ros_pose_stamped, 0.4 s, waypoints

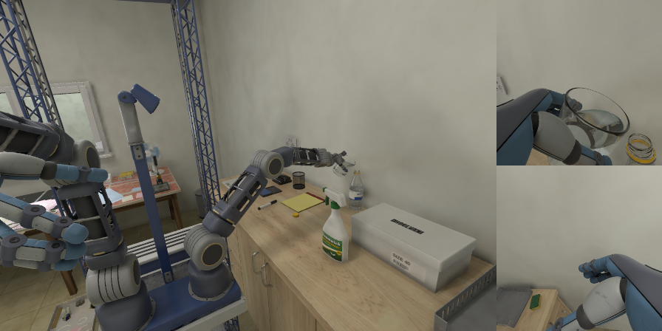R 627 -40 1456, 1 89 -45, 96 -13 -23, 81, tips 13 -10 103, 18 89 104, 3 90 105, -11 90 102. L 55 927 1142, 19 70 -68, 79 -52 -31, 70, tips 12 2 105, 17 -81 106, 3 -79 106, -11 -78 102. Camera 882 20 1540, -87 39 -30, 43 90 -9
right_pose: {position: {x: 0.6269, y: -0.0402, z: 1.4556}, orientation: {x: -0.680, y: -0.515, z: -0.319, w: 0.413}}
right_gripper: {position: 0.0806}
right_thumb: {thumb_x: 0.0125, thumb_y: -0.0103, thumb_z: 0.1033}
right_index: {index_x: 0.0178, index_y: 0.0890, index_z: 0.1043}
right_middle: {middle_x: 0.0033, middle_y: 0.0896, middle_z: 0.1053}
right_ring: {ring_x: -0.0106, ring_y: 0.0899, ring_z: 0.1022}
left_pose: {position: {x: 0.0552, y: 0.9269, z: 1.1417}, orientation: {x: -0.835, y: -0.381, z: -0.256, w: 0.305}}
left_gripper: {position: 0.0696}
left_thumb: {thumb_x: 0.0118, thumb_y: 0.0020, thumb_z: 0.1050}
left_index: {index_x: 0.0172, index_y: -0.0815, index_z: 0.1060}
left_middle: {middle_x: 0.0030, middle_y: -0.0789, middle_z: 0.1058}
left_ring: {ring_x: -0.0108, ring_y: -0.0785, ring_z: 0.1022}

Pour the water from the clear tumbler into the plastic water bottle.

right_pose: {position: {x: 0.6270, y: -0.0404, z: 1.4556}, orientation: {x: -0.680, y: -0.515, z: -0.320, w: 0.413}}
left_pose: {position: {x: 0.0552, y: 0.9264, z: 1.1428}, orientation: {x: -0.835, y: -0.381, z: -0.255, w: 0.305}}
left_gripper: {position: 0.0542}
left_thumb: {thumb_x: 0.0131, thumb_y: -0.0360, thumb_z: 0.1030}
left_index: {index_x: 0.0173, index_y: -0.0636, index_z: 0.1075}
left_middle: {middle_x: 0.0034, middle_y: -0.0679, middle_z: 0.1053}
left_ring: {ring_x: -0.0103, ring_y: -0.0711, ring_z: 0.1024}
